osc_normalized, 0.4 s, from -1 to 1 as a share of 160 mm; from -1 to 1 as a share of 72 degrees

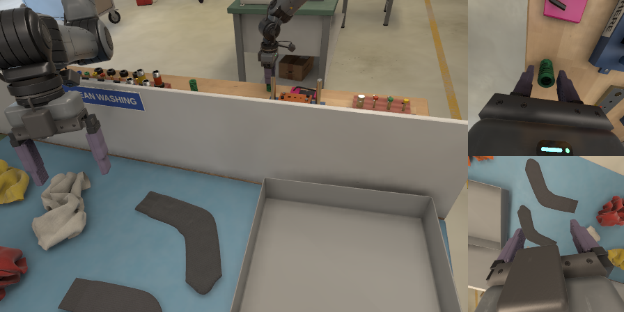R 598 -221 386, 24 0 -97, 0 -100 0, 94. L -186 304 60, -1 0 -100, 88 -48 -1, 47. Base. Camera 1017 15 727, -75 6 -66, 16 98 -9

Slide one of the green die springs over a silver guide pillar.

[0.000, 0.000, 0.000, 0.000, 0.000, 0.000, -1.00, 0.002, 0.001, 0.000, 0.000, 0.000, 0.000, 0.86, 0.000, 0.000, 0.000]
